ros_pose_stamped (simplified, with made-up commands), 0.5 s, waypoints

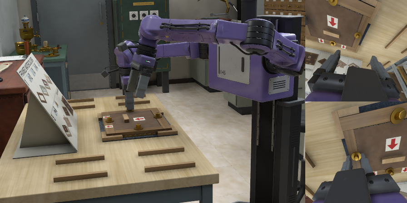R 525 -143 47, 0 0 -100, 32 95 -1, 30. L 603 73 156, 31 -5 -95, 19 98 0, 94. Camera 1196 1277 463, -46 -85 -25, -87 49 -4
right_pose: {position: {x: 0.5247, y: -0.1426, z: 0.0467}, orientation: {x: -0.165, y: -0.986, z: 0.003, w: 0.001}}
right_gripper: {position: 0.0303}
left_pose: {position: {x: 0.6027, y: 0.0733, z: 0.1556}, orientation: {x: 0.094, y: 0.983, z: -0.013, w: 0.157}}
left_gripper: {position: 0.0940}

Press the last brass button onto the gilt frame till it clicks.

right_pose: {position: {x: 0.5251, y: -0.1418, z: 0.1393}, orientation: {x: -0.165, y: -0.986, z: 0.003, w: 0.001}}
right_gripper: {position: 0.0940}
left_pose: {position: {x: 0.6023, y: 0.0735, z: 0.1558}, orientation: {x: 0.094, y: 0.983, z: -0.013, w: 0.157}}
